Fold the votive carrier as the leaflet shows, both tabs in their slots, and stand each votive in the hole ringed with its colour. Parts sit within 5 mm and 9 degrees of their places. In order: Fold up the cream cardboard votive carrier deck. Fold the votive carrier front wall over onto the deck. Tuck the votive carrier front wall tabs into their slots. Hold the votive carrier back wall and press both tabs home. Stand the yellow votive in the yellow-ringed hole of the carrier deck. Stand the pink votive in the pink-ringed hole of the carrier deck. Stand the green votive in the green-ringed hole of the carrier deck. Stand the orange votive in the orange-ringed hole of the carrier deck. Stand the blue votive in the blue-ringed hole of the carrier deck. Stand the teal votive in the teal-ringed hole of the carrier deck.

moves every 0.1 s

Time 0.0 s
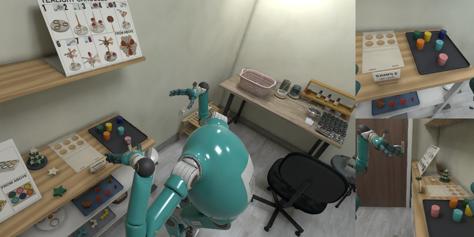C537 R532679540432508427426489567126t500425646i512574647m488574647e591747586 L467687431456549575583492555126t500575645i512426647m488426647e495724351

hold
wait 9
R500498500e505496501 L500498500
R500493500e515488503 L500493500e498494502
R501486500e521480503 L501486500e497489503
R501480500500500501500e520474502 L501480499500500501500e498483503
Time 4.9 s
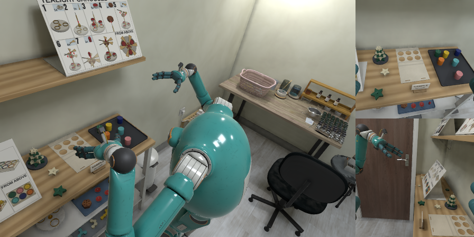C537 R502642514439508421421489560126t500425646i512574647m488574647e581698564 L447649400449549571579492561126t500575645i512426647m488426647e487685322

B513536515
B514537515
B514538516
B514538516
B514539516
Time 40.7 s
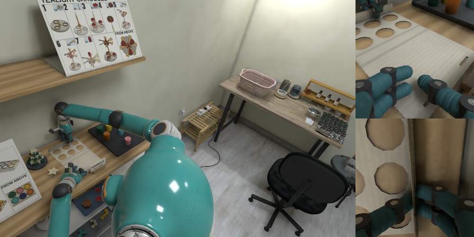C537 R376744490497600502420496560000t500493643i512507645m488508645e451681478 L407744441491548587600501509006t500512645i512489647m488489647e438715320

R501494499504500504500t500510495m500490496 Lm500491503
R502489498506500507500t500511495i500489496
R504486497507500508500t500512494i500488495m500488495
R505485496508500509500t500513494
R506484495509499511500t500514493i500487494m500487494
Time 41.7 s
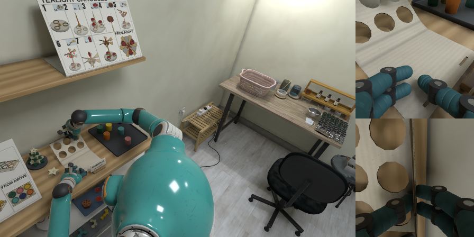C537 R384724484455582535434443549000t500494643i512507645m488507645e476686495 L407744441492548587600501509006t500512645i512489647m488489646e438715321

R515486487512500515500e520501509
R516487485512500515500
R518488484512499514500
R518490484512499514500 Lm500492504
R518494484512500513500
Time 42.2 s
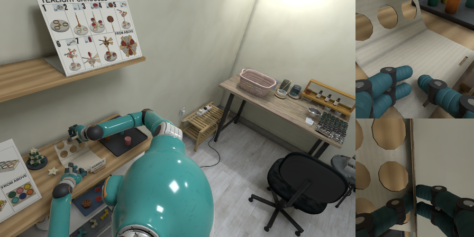C537 R394716476434556550455417534000t500494643i512507645m488507645e486688499 L407744441492548587600501509006t500512645i512489647m488489646e438716320

R518498484512500513500
R518502484511500513500
R517505484510499512500
R517507485510499511500
R517506485510500511500e507516492
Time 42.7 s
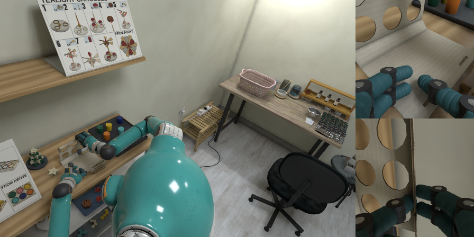C537 R404715468423528558478404517000t500493643i512507645m488507645e493697496 L407744441491548587600501509006t500512645i512489647m488489647e438716320

R516505485510500511500
R516505485510500511500
R516505485509499510500
R513503488507499508500e509516490
R505502494504500504500e506510493
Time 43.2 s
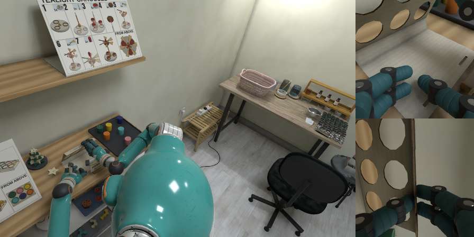C537 R414716462420505560496400503000t500493643i512507645m488507645e497705492 L407744441491548587600501509006t500512645i512489647m488489647e438716320

R500502498502500501500
Lm500492503
hold
R498501500
R496501502
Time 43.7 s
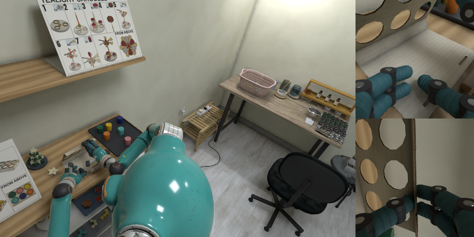C537 R413716462420504560497400502000t500494643i512507645m488507645e498706491 L407744441491548587600501509006t500512645i512489647m488489647e438715320

R491501506
R487503509500500499500
R487504509499500498500
R488505509
R488505509498500498500
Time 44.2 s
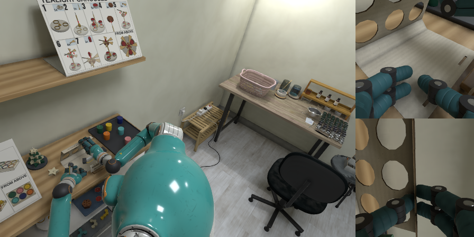C537 R408717466420506560495400504000t500494643i512507645m488507645e497704492 L407744441491548587600501509006t500512645i512489647m488488647e438715321

R489506508498500497500
R490507507498500496500
R491508507498500496500
R492509506498500497500 Lm500493503
R493509506497500497500e496497502
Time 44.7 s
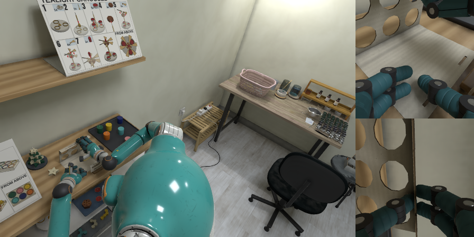C537 R404720469421512560490401507000t500494643i512507645m488507645e496703493 L407744441491548587600501509006t500512645i512489647m488488647e438715321

R493508506497500496500e495496503
R491506507497500495500e495495503
R489503509495500492500
R487501511492500489500i500484493m500486494
R485500513489501487500 Lm500494503
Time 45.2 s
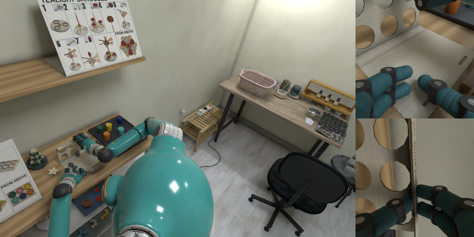C537 R398720473423528558478404517000t500494643i512508645m488508645e493699495 L407744441491548587600501509006t500512645i512489647m488488647e438716321

R484499514487501484500
R483499515484501480500
R483500514483500479500e483475507
R486500512484500480500
R490499509487500484500t500508496i500492496m500492496
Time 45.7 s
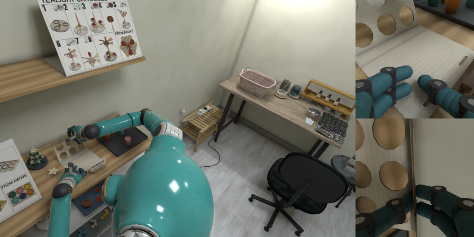C537 R390720479441567545447425540000t500493643i512507645m488507645e485687498 L407744441491548587600501509006t500512645i512489647m488489647e438715321

R495500505491500490500t500501500i500499500m500499500 Lm500493503
R498500502495500495500t500499500i500501500m500501500
R499500501497500497500t500498500i500502500m500502500
R499499501498501497500t500500499i500500499m500500499
R499499501497501496500t500499500i500501500m500501500
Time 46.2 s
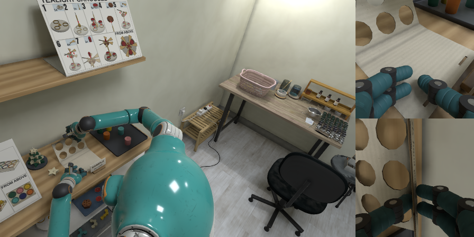C537 R389720479448575540440434545001t500491644i512509645m488509646e482685498 L407744441491548587600501509006t500512645i512489647m488489647e438715321

R499500501497500496500t500493500i500507500m500507500
R499501501497500497500t500489501i500510500m500510500
R500501500497500497500t500490501i500509500m500509500
R500500500497500496500t500493501i500507501m500507501
R499500501498500497500t500496501 Lm500494502
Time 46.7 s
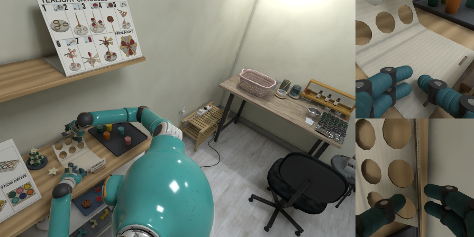C537 R390720479453581536435441549022t500480645i512520646m488519646e480684498 L407744441491548587600501509006t500512645i512489647m488489647e438715321

hold
hold
hold
Lm500494503
hold
hold
R499502500
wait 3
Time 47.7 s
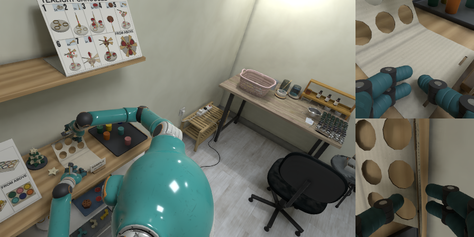C537 R389720479453581536435441549025t500478645i512521646m488521647e480684498 L407744441492548587600501509006t500512645i512489647m488489646e438715321

R498503503495500494500t500497500i500503500m500503500 L499510500
R496505506491500490500t500495500i500504500m500505500 L498509501
R494505508490500489500i500504500 L497508504
R493506510491500489500t500496500i500504500m500504500 L496508508m500493504
R492507512491500489500t500498500m500502500 L494508511
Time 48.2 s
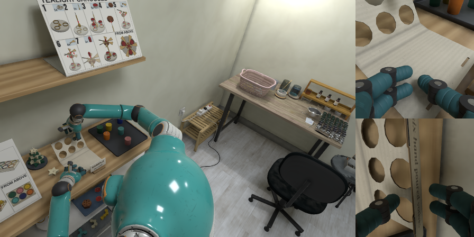C537 R387723482470593523426462555035t500473645i512525647m488526647e475682496 L406744444492549587600501509005t500512645i512489647m488491646e437714323

R491507515491500489500t500498500i500502500m500502500 L493508513
R490508516491500490500 L492508515m500491504
R490509516493501492500 L492509516m500489504
R492511515496500494500 L491509515m500488505
R495512513498500497500 L492509515
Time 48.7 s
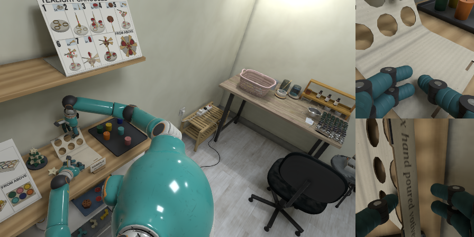C537 R383728490486598511421482559038t500472645i512527647m488527647e465680491 L401744451492549587600501509004t500512645i512489647m488493645e435710332

R498511510499500498500 L492509513m500486505
R499508508499500499500 L493510512m500485506
R498505506 L494510509m500484506
R499504505 L496511506m500483506
L497512504m500482506
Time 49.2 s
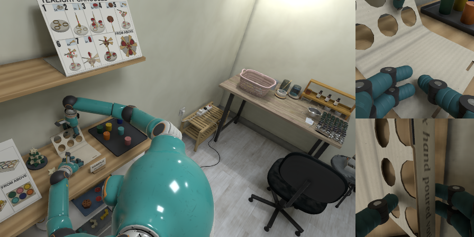C537 R382730493487599510421483559038t500472645i512527647m488527647e464680490 L398744456492549587600501509004t500512645i512489647m488493645e435706339

R500502502 L497513503m500481506
L498513500498500499500m500481506
hold
Lm500482506
L498513498
hold
Lm500482506
L498511498
L498508498
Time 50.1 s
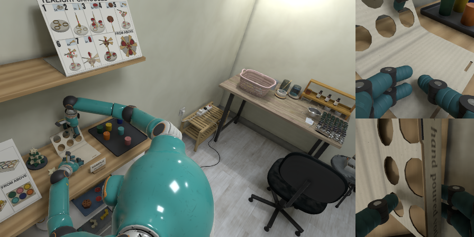C537 R383731493487599510421483559038t500472645i512527647m488527647e465680491 L398743457492548587600501509006t500512645i512489647m488490646e435705340

L497506498m500482506
L497505498
L497504499
L496504501m500489503
L494504503m500492501
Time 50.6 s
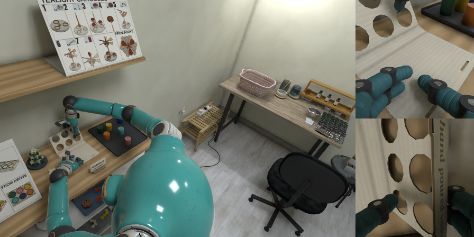C537 R382731493487599510421483559038t500472645i512527647m488527647e465680491 L397743458492549587600501509011t500512645i512489647m488480650e434705340

L494504504m500496500
L495504505m500498500
L495504505m500501500
L496503503m500502499
Lm500503499
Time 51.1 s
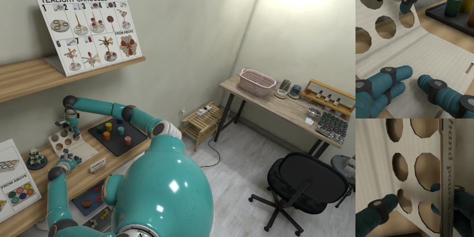C537 R382730493487599510421483559038t500472645i512527647m488527647e465680491 L394743460492550586600501509010t500512645i512489647m488482649e434702344

Lm500504499
L501503500m500505499
Lm500506499
L501498499m500506498
L502494497m500505498
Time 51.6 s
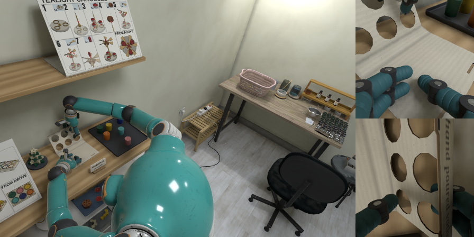C537 R382731493487599510421483559038t500472645i512527647m488527647e465680491 L394742460492550586600500509007t500512645i512489647m488488647e434702344

L504494494500499499500
L507501488500497499500
L507506488500497499500
L503509494
L501508499
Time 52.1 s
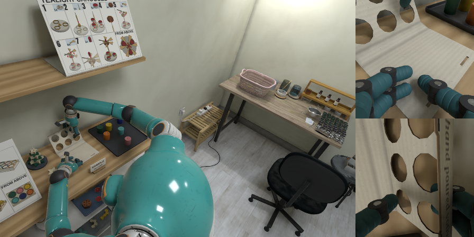C537 R382731493487599510421483559038t500472645i512527647m488527647e465680491 L397743456489550586599499513006t500512645i512489647m488490646e434705338

L501505500
Lm500499501
hold
hold
L500506500
L500507500
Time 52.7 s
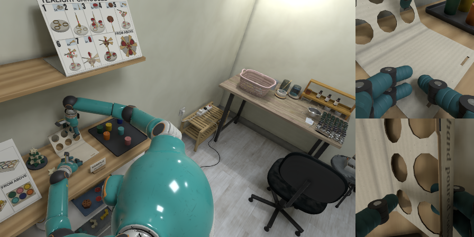C537 R382731493487599510421483559038t500472645i512527647m488527647e465680491 L397743456489549586599500513005t500512645i512489647m488490646e434705338

L501509500
Lm500498501
Lm500498502
hold
L501509499m500498502
Lm500497502
hold
R498499500
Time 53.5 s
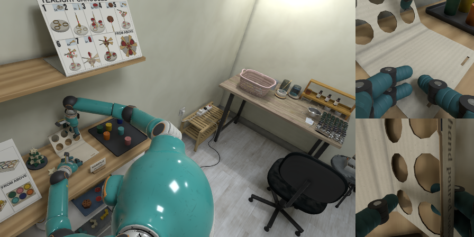C537 R382731493487599510421483559038t500472645i512527647m488527647e465680491 L397743456489549587599500513005t500512645i512489647m488490646e434706338

R496499499500498500500
R495499499500497500500 Lm500497503
R494498499500497500500 Lm500496503
R498495496
R507491493500499500500
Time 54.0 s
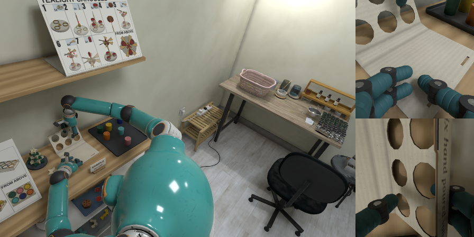C537 R381729491486599510419483556038t500472645i512527647m488527647e463679490 L397743455489549587599500513005t500512645i512489647m488490646e434706338

R514488490
R518488487 Lm500495503
R520490484
R524492483
R526495481 Lm500495503
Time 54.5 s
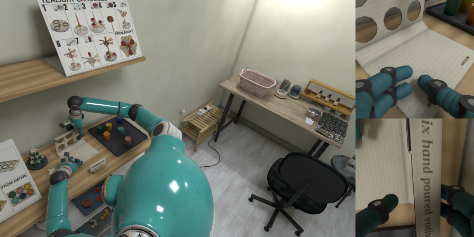C537 R393723483486598510419482556038t500472645i512527647m488527647e472680495 L397743455489549587599500513005t500512645i512489647m488490646e434706338

R525498481500500500500 Lm500494503
R524503482501500501500 L501510500
R523507483501500501500
R522511484501500502500m500499500
R521516485502500502500 Lm500493502
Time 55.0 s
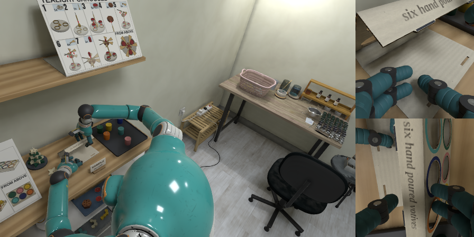C537 R407726474482598513420478555038t500472645i512527647m488528647e482683499 L397743455489549587599500513005t500512645i512489647m488490647e434706338

R517516488501500502500 L501508500
R509511493501500501500 L501504500
R504506497501500501500 L500500500m500494503
R502504499m500498499 L499497500
R502503499 L499495498
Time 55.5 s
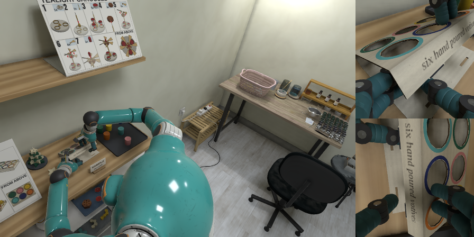C537 R411730471480597515420475555038t500472645i512527647m488527646e487686500 L397742455490550586599499512008t500512645i512489647m488484649e433705338

L500495496m500501499
R502503499m500499500 L501498492m500504498
R501503499500500500500 L502499487m500505498
R501503499 L502498482
R502504499501499501500 L502495478
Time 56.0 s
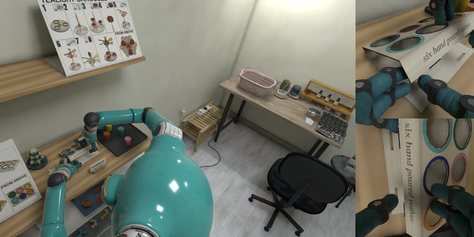C537 R412731470479597515420474555038t500472645i512527647m488526646e487686500 L398740449490550586599499512006t500512645i512489647m488488647e432707331

R503506498 L502491477
R503508498501500501500m500500501 L502490479
R504509497 L502491483
R505510497501500501500 L501493486
R505512497501500502500 L501495490
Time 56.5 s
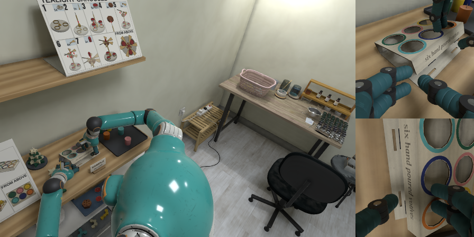C537 R414735469476596517421471554038t500472645i512527647m488527647e490688500 L399735439490550586599499512006t500512645i512489647m488489647e431709319

R505514496502500502500 L501498496500500500500
R505511496
R502505498500500501500m500500499
hold
hold
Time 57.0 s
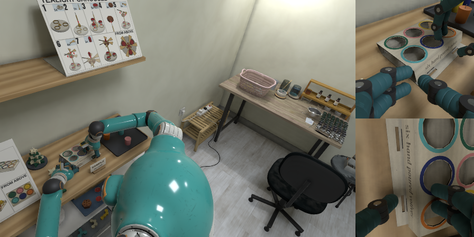C537 R415739468474595518422469554038t500472645i512527647m488527646e492690500 L399735438490550586599499512006t500512645i512489647m488489647e431709318

hold
hold
hold
R501500500m500499500
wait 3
R500496500t500491500i500509500m500509500
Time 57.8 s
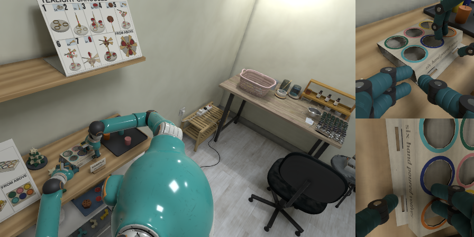C537 R415738468474595518422469554038t500472645i512527647m488527646e492690500 L399735438490550586599499512006t500512645i512489647m488489647e431709318

R500491500t500489500i500511500m500513500
R499483500m500514500
R498479501500500499500m500511500
R494480505497501496500m500505500
R488483509494501492500m500499500
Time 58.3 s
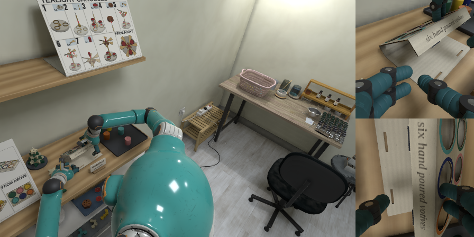C537 R414730469477596516421472554062t500461645i512537647m488543646e489686501 L399735438490550586599499512006t500512645i512489647m488489647e431709318

R484489512492501490500m500496500
R482495513492501489500
R486498511493500491500m500497500
R491499507495500494500
R495500504498500497500
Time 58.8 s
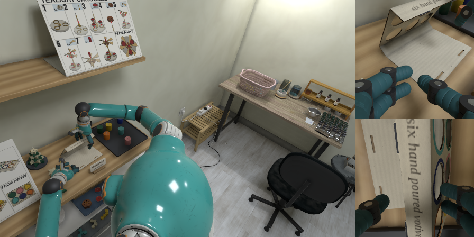C537 R407727474494600504418493557060t500461645i512538647m488539646e479683498 L399735438490550586599499512006t500512645i512489647m488489647e431709318

hold
hold
hold
Rt500496501i500504501m500503501
Rt500480501i500520501m500519501
Rt500458495i500543495m500542495
